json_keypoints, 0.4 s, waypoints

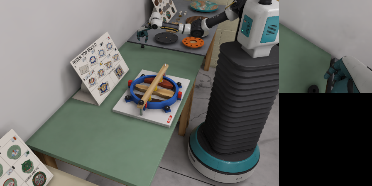R 558 -582 64, 0 1 -100, 73 -68 -1, 26, tips 15 18 124, 15 75 125, 7 44 74, -10 40 66, -21 39 60. Base. Camera 965 1215 970, -16 -77 -61, -98 21 -1
{"arm": {"points": [558.3, -582.8, 184.0, 541.2, -566.0, 64.2, 575.0, -597.6, 63.8], "thumb": [14.6, 18.2, 124.2], "index": [14.8, 75.5, 125.5], "middle": [6.7, 43.5, 73.7], "ring": [-9.9, 40.1, 65.7], "little": [-21.4, 39.1, 59.6]}, "base": [0.0, 0.0, 0.000]}

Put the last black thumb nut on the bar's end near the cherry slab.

{"arm": {"points": [558.7, -581.8, 134.8, 541.2, -565.8, 14.9, 575.3, -597.7, 14.7], "thumb": [14.7, 17.8, 124.9], "index": [14.3, 75.6, 125.5], "middle": [6.7, 43.5, 73.8], "ring": [-9.9, 40.2, 65.9], "little": [-20.9, 39.1, 59.0]}, "base": [0.0, -0.2, -0.001]}
